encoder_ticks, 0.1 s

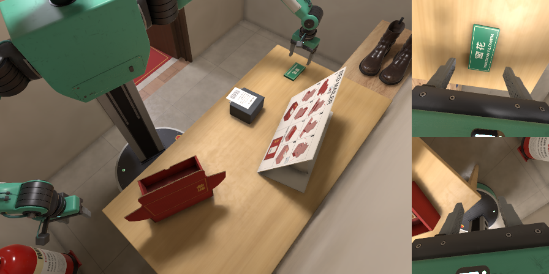R joints 82 71 -107 130 72 -73 82, 399 -317 174, 0 0 -100, -33 -94 0, 60. L joints 86 105 -122 79 100 -55 -105, 240 805 95, 0 0 -100, -97 -25 0, 84. Torso joints 758. Base. Camera 828 -21 994, -46 22 -86, 54 84 -8
2986,2852,830,3528,2867,1212,2978,60,3024,3242,657,2948,3182,1428,854,84,758,0,0,2048

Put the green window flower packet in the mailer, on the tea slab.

2989,2851,828,3528,2868,1213,2978,60,2998,3190,579,2909,3263,1520,823,81,758,0,0,2048
